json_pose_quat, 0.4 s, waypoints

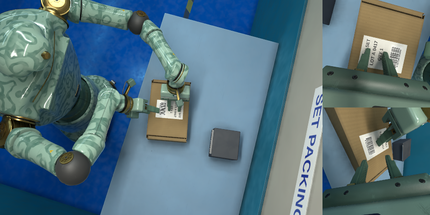R 518 -38 139, 69 10 -72, 71 10 70, 44. L 603 0 94, 9 -46 -88, -99 -13 -3, 30. Base. Camera 608 -219 1241, -5 18 -98, 98 21 -1
{"right": {"position": [0.518, -0.038, 0.139], "rotation": [0.246, 0.609, 0.699, 0.285], "gripper": 0.044}, "left": {"position": [0.603, 0.000, 0.094], "rotation": [0.147, 0.728, -0.642, 0.190], "gripper": 0.030}, "base": [0.000, 0.000, 0.000]}

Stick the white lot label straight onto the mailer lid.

{"right": {"position": [0.540, -0.107, 0.181], "rotation": [0.246, 0.609, 0.698, 0.283], "gripper": 0.060}, "left": {"position": [0.570, -0.004, 0.102], "rotation": [0.146, 0.728, -0.642, 0.193]}}
